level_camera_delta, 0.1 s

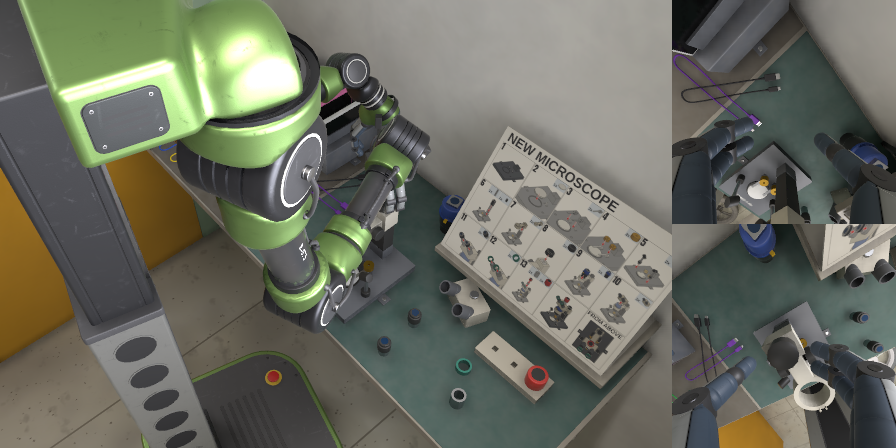R 102 1048 922, 3 100 2, 28 1 -96, 59, tips 0 -39 145, 12 37 147, -12 36 146. L 93 1099 1111, 1 100 0, 100 -1 -10, 66, tips 0 42 145, 12 -41 147, -12 -41 147. Base. Camera 1991, 0 78 63, 100 0 0

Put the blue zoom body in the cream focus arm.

R532482464517497485541t500479500i500522500m500523500 L564505458500501497501t500500500i500499500m500500500 B500500500
